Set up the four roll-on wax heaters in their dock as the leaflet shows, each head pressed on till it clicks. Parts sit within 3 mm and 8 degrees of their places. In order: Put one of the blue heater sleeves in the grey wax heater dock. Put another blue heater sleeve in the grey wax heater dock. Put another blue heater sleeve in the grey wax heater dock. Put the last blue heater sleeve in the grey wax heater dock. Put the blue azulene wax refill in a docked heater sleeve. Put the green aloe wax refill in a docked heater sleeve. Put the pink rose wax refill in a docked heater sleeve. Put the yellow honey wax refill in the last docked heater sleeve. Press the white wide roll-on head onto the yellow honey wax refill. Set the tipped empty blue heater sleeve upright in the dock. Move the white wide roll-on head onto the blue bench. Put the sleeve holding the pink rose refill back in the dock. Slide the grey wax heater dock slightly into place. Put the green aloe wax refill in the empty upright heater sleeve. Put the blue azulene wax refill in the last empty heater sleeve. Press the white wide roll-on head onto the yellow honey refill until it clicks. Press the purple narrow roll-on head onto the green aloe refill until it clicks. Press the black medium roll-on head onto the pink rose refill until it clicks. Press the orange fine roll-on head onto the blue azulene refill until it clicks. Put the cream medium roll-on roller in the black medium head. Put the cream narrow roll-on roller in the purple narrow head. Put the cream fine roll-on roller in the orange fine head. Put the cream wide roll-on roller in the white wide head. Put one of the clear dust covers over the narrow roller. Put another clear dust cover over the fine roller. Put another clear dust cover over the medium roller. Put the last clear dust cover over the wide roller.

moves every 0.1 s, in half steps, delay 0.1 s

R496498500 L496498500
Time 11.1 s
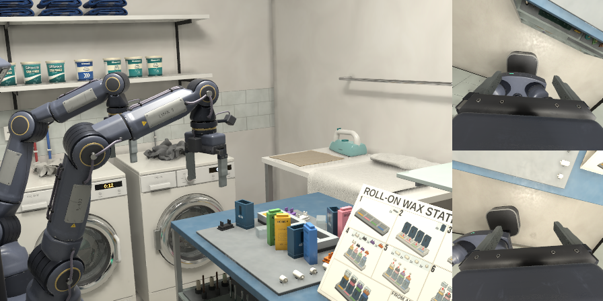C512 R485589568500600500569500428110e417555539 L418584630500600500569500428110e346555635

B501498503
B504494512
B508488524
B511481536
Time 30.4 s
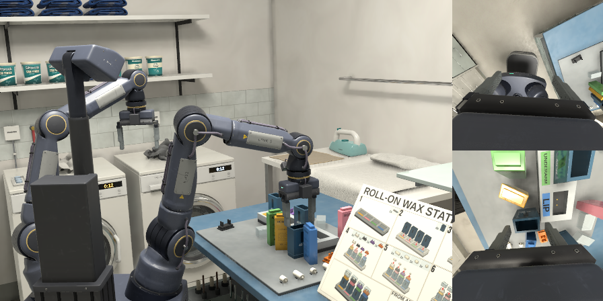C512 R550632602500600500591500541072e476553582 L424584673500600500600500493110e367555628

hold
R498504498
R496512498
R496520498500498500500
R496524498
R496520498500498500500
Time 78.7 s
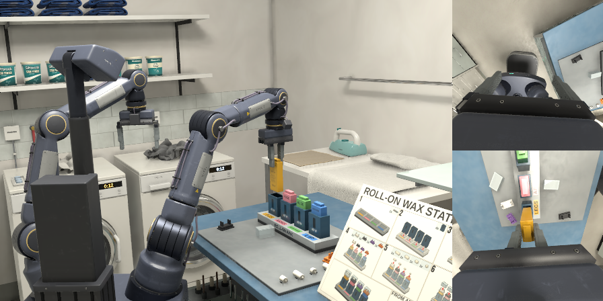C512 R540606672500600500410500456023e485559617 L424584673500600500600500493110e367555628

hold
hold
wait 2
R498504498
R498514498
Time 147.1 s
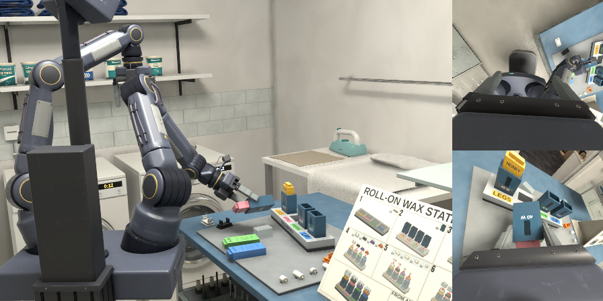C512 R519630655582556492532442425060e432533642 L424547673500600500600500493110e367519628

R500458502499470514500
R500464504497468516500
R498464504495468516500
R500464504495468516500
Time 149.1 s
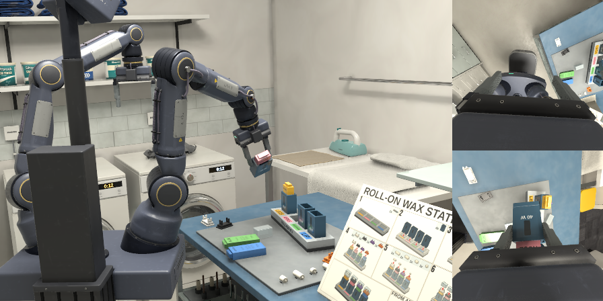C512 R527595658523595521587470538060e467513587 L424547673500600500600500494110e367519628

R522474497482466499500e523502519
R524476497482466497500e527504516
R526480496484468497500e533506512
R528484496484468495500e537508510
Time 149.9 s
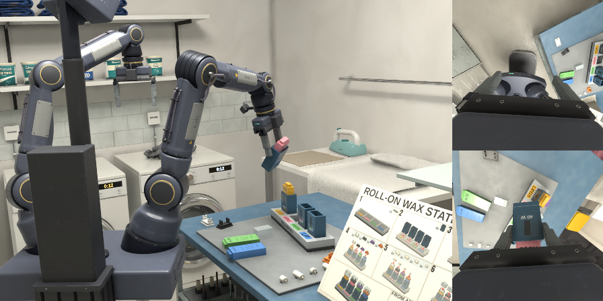C512 R539589657521598507558482579060e480516591 L424547673500600500600500493110e367519628

R532504498485466489500
R530510498487468487500
R528512498487468487500
R526516498489466487500
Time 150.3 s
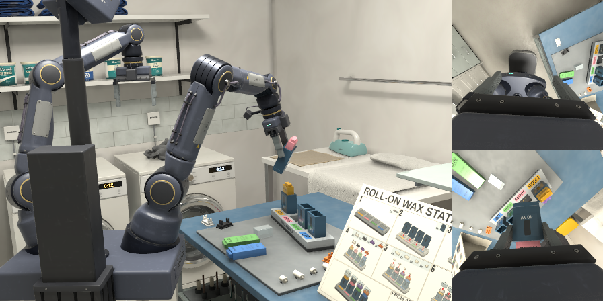C512 R547591657528596502535488593060e491520590 L424547673500600500600500493110e367519628

R526520500489466485500e514508501
R522522501489468485500e508504504
R518524501491468485500
R516526499493466482500
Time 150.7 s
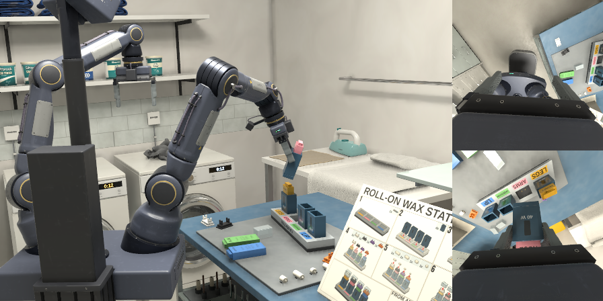C512 R553597658539592503506494600060e494522590 L424547673500600500600500493110e367519628

R516530499493466482500
R514542501495466482500
R510558501497468482500
R504576500497480488500
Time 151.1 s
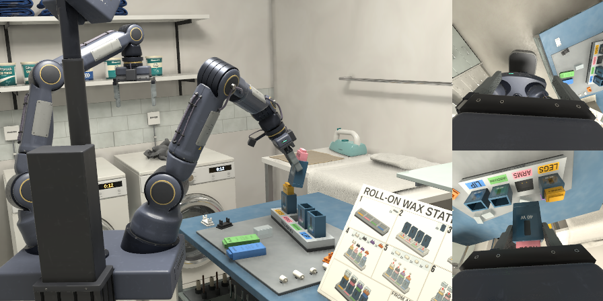C512 R557605659548587509483499599060e495522589 L424547673500600500600500493110e367519628

R498590498500494496500e556534505
R498586498e556538507
R496570498e554542501
R496548498e542534498
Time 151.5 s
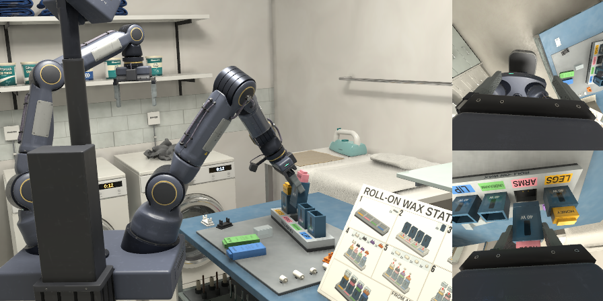C512 R557626659550586512477500597060e508531590 L424548673500600500600500493110e367519628

R498528496
R496510498
R496500498
hold
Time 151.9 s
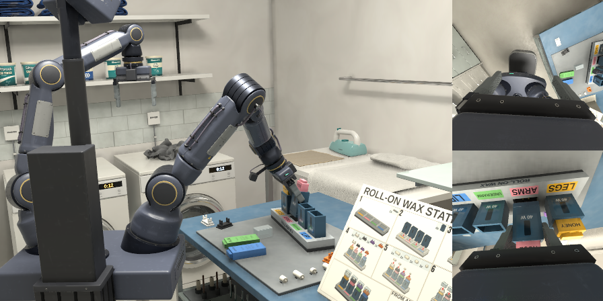C512 R557630659550586512477500597060e512534590 L424547673500600500600500493110e367519628

hold
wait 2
R498500498500498500500
R496506496
R496510496
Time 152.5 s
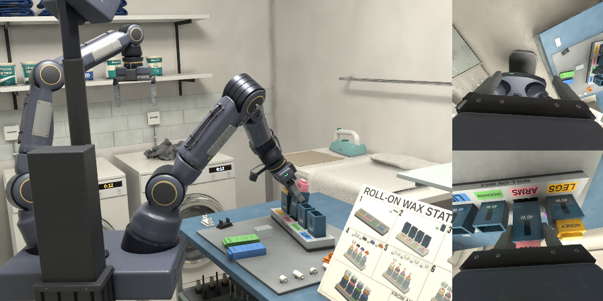C512 R557630659550586512477500597060e512534590 L424547673500600500600500493110e367519628

R498508498
R502502500
R504498500
R498502496503500490500e506506500
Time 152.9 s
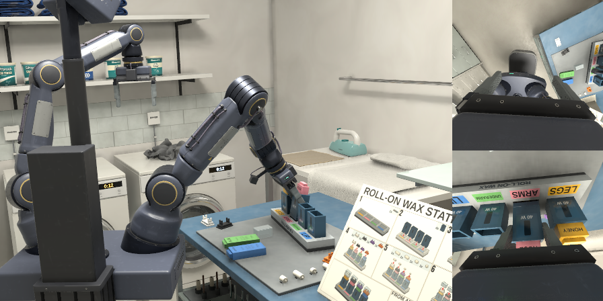C512 R558632659550586512477500597060e513536590 L424547673500600500600500493110e367519628

R490504495505500480500e510510497
R492502496
R496498498502500496500
hold
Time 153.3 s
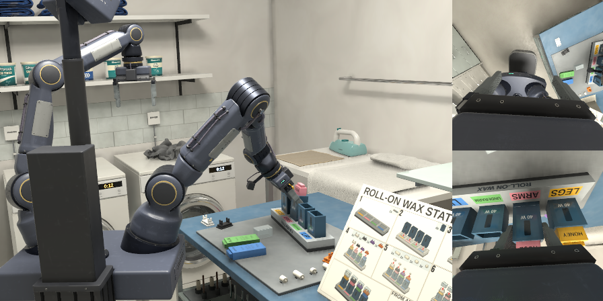C512 R556633658557581513477500597060e515537590 L424547673500600500600500494110e367519628

hold
R492504496501500488500
R488512495505500480500
R490516497503500486500
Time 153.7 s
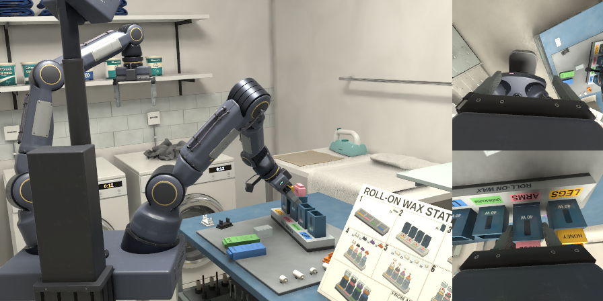C512 R556634658562577514477500597060e515537590 L424547673500600500600500494110e367519628

R494514498
R496508498
hold
hold
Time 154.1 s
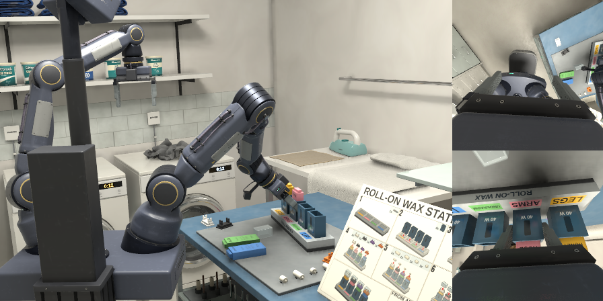C512 R555638658565575515477500597060e518541591 L424547673500600500600500493110e367519628

R498496498
hold
hold
R498498498502500500510
R498498498502500500506
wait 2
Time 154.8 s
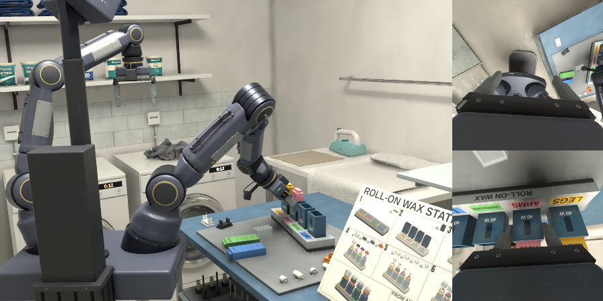C512 R555638658565575516477500597070e518541591 L424547673500600500600500493110e367519628

R498498498
hold
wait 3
R494492496
R486486495
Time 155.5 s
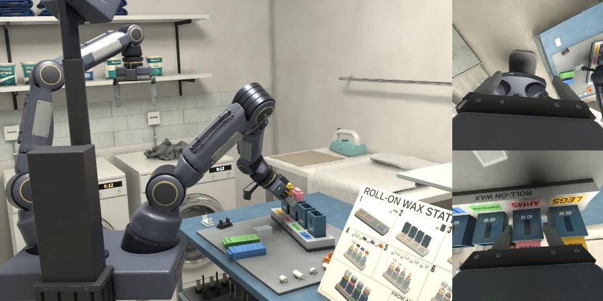C512 R555638658565575516477500597066e518541591 L424547673500600500600500493110e367519628

R478476493
R471466492
R465452492
R465446492e436446498
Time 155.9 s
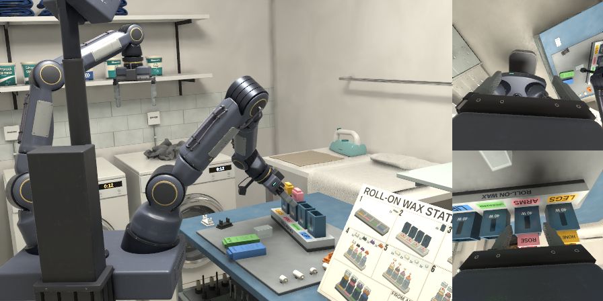C512 R549630657565575516477500597066e511533590 L424547673500600500600500493110e367519628

R478452493500502500500
R492462494500506502500
R502464494504516508500
R502458494507524512540
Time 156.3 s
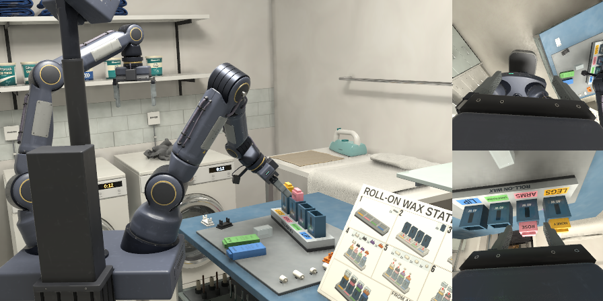C512 R547621656564576513483498598066e500525590 L424548673500600500600500493110e367519628

R500458492509530514540
R499458490509532515540
R501462488509532515534
R503462488509534515500
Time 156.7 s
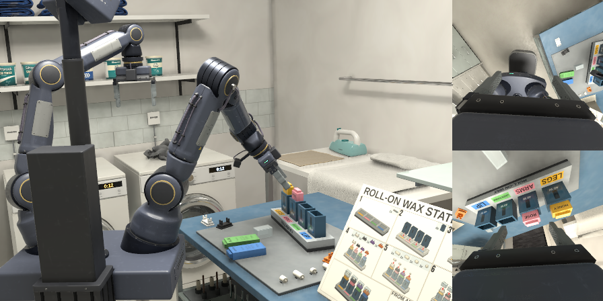C512 R547613654557582504506491599104e493522589 L424547673500600500600500493110e367519628

R507464486511534513500
R509464483511534513500
R511470479509532515500
R515474477509532515500
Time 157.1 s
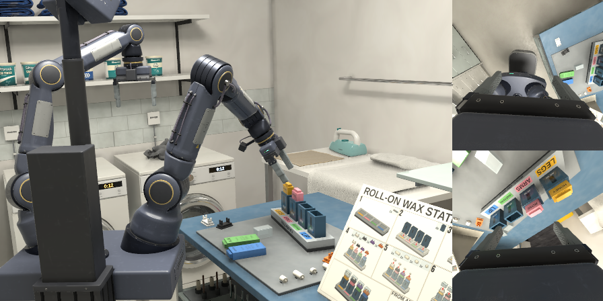C512 R549606651547588497532486594110e490520589 L424547673500600500600500493110e367519628

R520482473509532515500
R522490471509532515500e512506499
R522504471509534515500
R519514475509532514500
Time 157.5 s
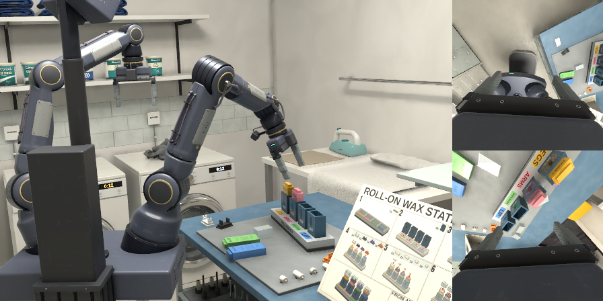C512 R554604646535593493556485582110e493521589 L424547673500600500600500493110e367519628

R517524475509534514500
R511528481509532514500
R509532483509532515500
R507534486511532515500
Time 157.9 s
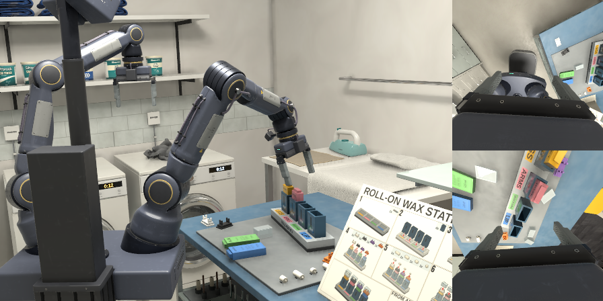C512 R558610642523597492575488565110e501526587 L424547673500600500600500493110e367519628

R503536488511534513500
R502536492509534514500
R500536494509532515500e530524498
R500540494509532515500e528522498
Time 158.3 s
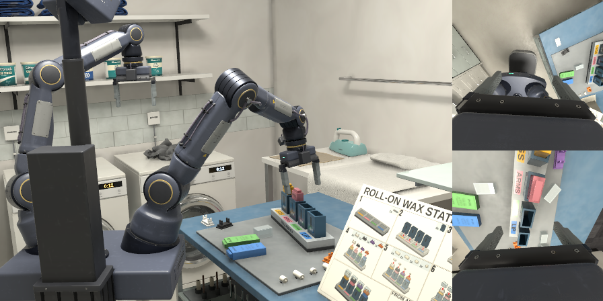C512 R559619640510599495590493543110e508531585 L424547673500600500600500494110e367519628

R498546498509532514500
R498556498509530514500
R496562496506518508500e539542484
R498560496
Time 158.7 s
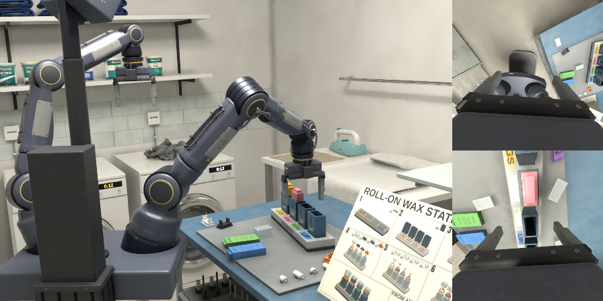C512 R559631640500600500597500523110e516538583 L424547673500600500600500494110e367519628

R498544498
R498524500
R496510498
R498502498
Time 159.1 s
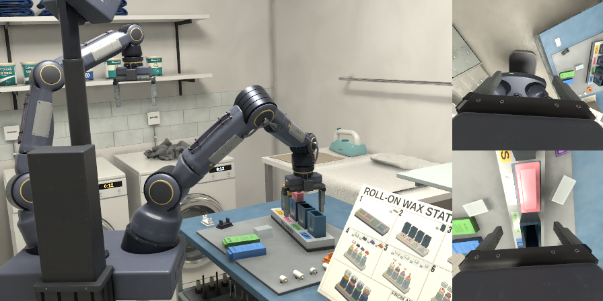C512 R559638640500600500597500523110e519542583 L424547673500600500600500493110e367519628

R498498498
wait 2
R498506498
R498514498
R498526498
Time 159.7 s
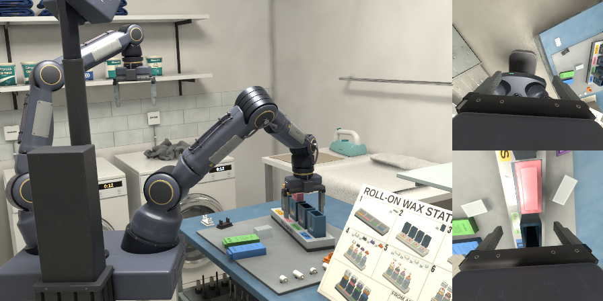C512 R559640640500600500597500523110e520543583 L424547673500600500600500493110e367519628

R498536498
R498540498e525534490
R498534498500500500500
R498524498
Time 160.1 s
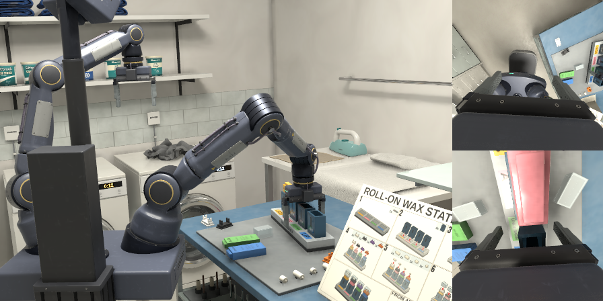C512 R559648640500600500597500523110e524549582 L424547673500600500600500493110e367519628

R498516498
hold
hold
hold
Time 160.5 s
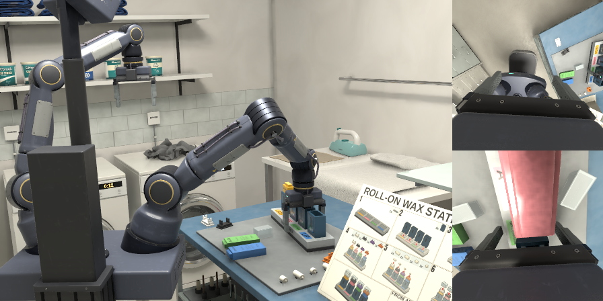C512 R559650640500600500597500523110e525550582 L424547673500600500600500494110e367519628

R498498498500500500483
hold
hold
hold
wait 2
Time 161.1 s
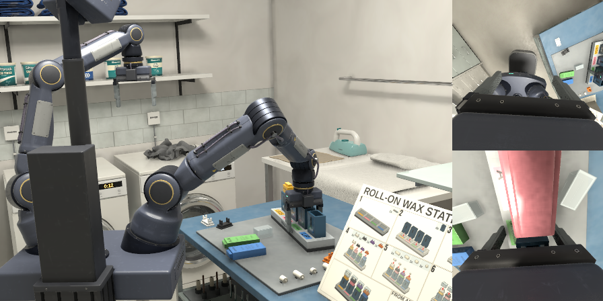C512 R559650640500600500597500523093e525550582 L424547673500600500600500493110e367519628

R498498498500500500490
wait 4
R498498500500500500490
hold
hold
R498494498
R498492498
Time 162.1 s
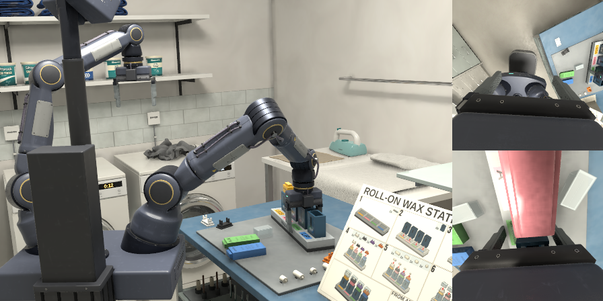C512 R559650640500600500597500523090e525550582 L424547673500600500600500493110e367519628

R498488498
R498484498
R498484498500498500500
R496482496500496500500
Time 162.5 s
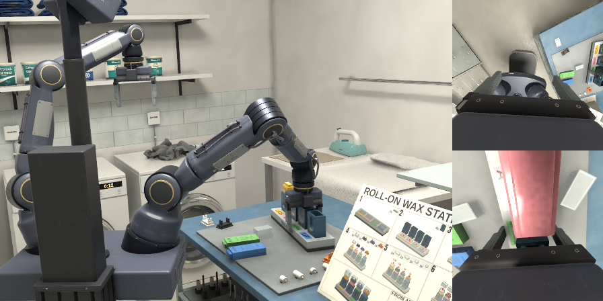C512 R559650640500600500597500523090e525550582 L424547673500600500600500494110e367519628

R494482494500492500500
R492482492500486500500
R491482490500482500500
R490482493500482500500
